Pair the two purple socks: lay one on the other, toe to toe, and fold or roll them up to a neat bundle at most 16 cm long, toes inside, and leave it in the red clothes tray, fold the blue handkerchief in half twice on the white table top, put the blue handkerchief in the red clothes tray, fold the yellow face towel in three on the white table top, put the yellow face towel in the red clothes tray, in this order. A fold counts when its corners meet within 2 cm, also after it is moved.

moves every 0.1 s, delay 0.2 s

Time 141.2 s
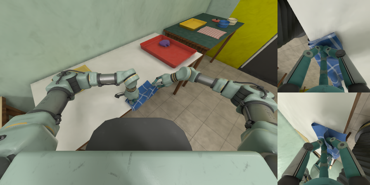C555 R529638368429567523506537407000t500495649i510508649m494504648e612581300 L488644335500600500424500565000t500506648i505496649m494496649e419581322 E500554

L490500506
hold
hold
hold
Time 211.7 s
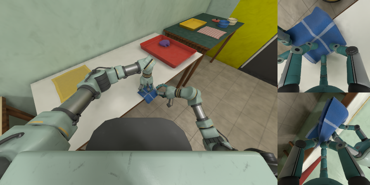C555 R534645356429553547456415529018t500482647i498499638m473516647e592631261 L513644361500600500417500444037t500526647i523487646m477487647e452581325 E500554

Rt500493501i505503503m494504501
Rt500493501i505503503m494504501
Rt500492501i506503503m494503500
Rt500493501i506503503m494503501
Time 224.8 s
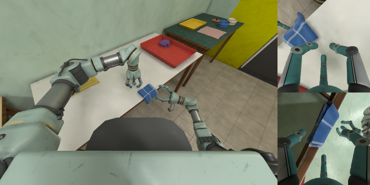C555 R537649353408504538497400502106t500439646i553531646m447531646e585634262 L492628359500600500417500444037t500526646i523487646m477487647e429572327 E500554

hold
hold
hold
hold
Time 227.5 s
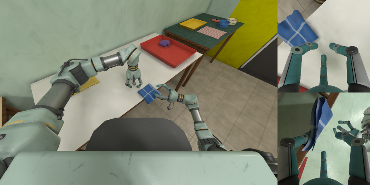C555 R533641353408508538492400503071t500456647i537521647m463522647e586634259 L491628359500600500417500444037t500526646i523487646m477487647e429572327 E500554

R498485500
R498490501499500498500
R497494501499500498500
Re498500505
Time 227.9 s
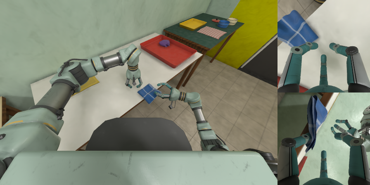C555 R534636352408512538489401505068t500458647i536521647m464521647e589633259 L492628359500600500417500444037t500526646i523487646m477487647e429572327 E500554

hold
R499498499
hold
hold
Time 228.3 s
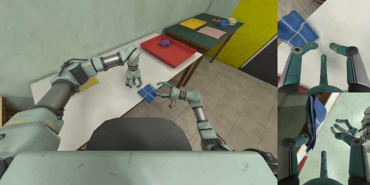C555 R533635352409514538487401506069t500458647i537521647m463522647e589633259 L492628359500600500417500444037t500526646i523487646m477487647e429572327 E500554

hold
R504502496501500502500t500491500i507504500m493504500
R509507493502500503500t500483500i515508500m486508500
R513512492502500505500t500478500i519511500m481511500
R514516493503500505500
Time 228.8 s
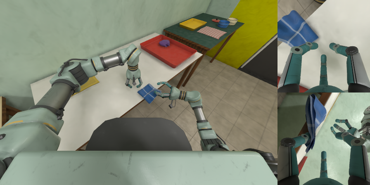C555 R534636352408513538488401505077t500453647i540523647m460523647e589633259 L492628359500600500417500444037t500526646i523487646m477487647e429572327 E500554

R511520495503500506500
R508523497502500505500
R504525500501500504500
R500524503
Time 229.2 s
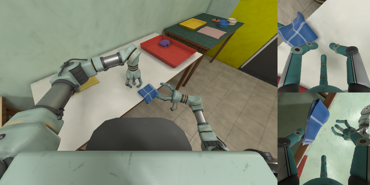C555 R538642350408505539495400502115t500434647i557533647m443533647e588633257 L491628359500600500417500444037t500526646i523487646m477487647e429572327 E500554

R494522506
R490517508
R490510507
hold
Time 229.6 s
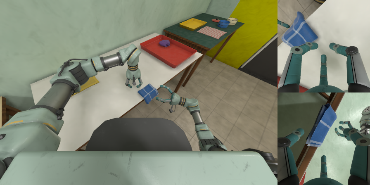C555 R538649351408503538497400502116t500434647i557533647m443533647e587634259 L491628359500600500417500444037t500526646i523487646m477487647e429572327 E500554

hold
hold
hold
R489496506
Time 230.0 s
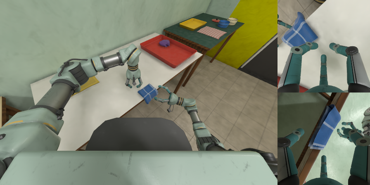C555 R536651353408503538497400502116t500434647i557533647m443533647e585634261 L492628359500600500417500444037t500526646i523487646m477487647e429572327 E500554

R478493512
R470493517
R470494516
R475496512e481501515
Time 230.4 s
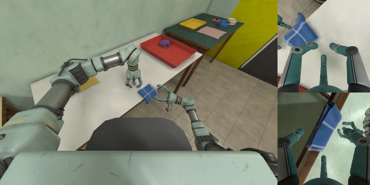C555 R531650356408503538497400502116t500434647i557533647m443533647e582634264 L491628359500600500417500444037t500526646i523487646m477487647e429572327 E500554

R483496508
R490498503
hold
hold
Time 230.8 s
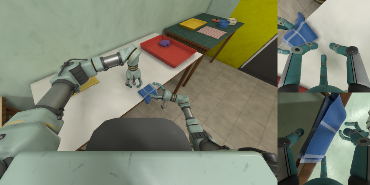C555 R525650359408503538497400502116t500434647i557533647m443533647e578634267 L492628359500600500417500444037t500526646i523487646m477487647e429572326 E500554

hold
R499498499
hold
hold
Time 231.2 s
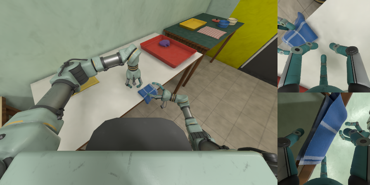C555 R525650360408503538497400502116t500434647i557533647m443533647e577634267 L492628359500600500417500444037t500526646i523487646m477487647e429572327 E500554

hold
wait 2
Re495500504
Re488502504
Re481503504
